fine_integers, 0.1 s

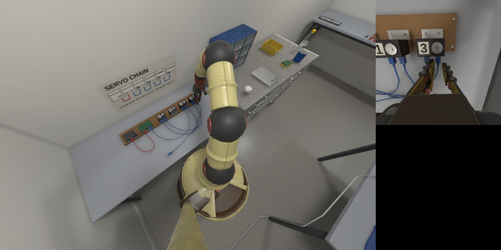R 565 -299 878, 0 0 -100, 8 -100 0, 21. Base. Camera 35 151 1728, 39 -26 -88, -55 -84 0
56501,-29895,87843,31354,1253,-36,2088,0,0,0

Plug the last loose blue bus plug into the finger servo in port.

54604,-28729,89403,31329,1937,-37,2090,5,-5,1
